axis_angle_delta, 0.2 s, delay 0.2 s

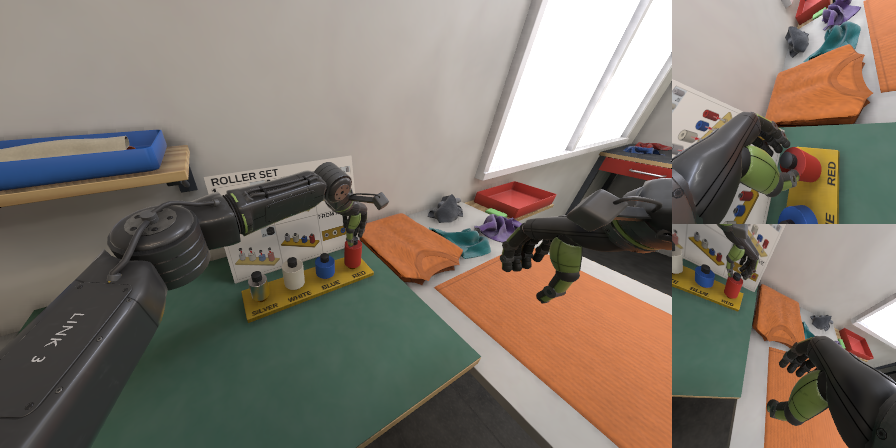R 379 -300 231, -1 0 -100, 100 9 -1, 49, tips 14 15 124, 21 79 125, 4 79 125, -13 80 122, -28 81 110. L 643 -52 125, 1 0 -100, -88 47 -1, 34, tips 15 -22 125, 21 -71 125, 4 -71 125, -13 -71 121, -28 -74 110. Base. Head 0 32. Camera 111 -1 495, 85 0 -52, 0 -100 0

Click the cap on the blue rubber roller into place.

right position: 0.0 0.0 0.0; gripper: 5.0; thumb: 0.0 0.0 0.0; index: 0.0 0.0 0.0; middle: 0.0 0.0 0.0; ring: 0.0 0.0 0.0; little: 0.0 0.0 0.0
left position: -0.1 0.5 2.1; rotation: -0.68 -0.72 0.13 1.7; gripper: 3.3; thumb: 0.0 -0.1 0.0; index: 0.0 0.0 0.0; middle: 0.0 0.0 0.0; ring: 0.0 0.0 0.0; little: 0.0 0.0 0.0
base: 0.0 0.0 0.0
head: 0.2 0.0
